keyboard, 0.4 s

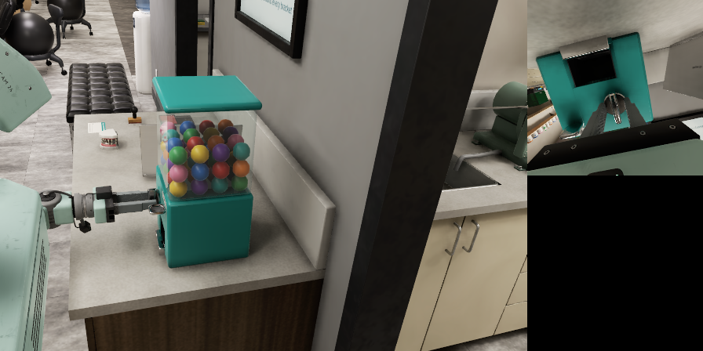R -251 676 1095, 95 1 33, -33 0 95, 38. Base. Camera 810, 4 47 88, 100 -8 0

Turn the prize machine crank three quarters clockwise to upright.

> a45 s15 z53
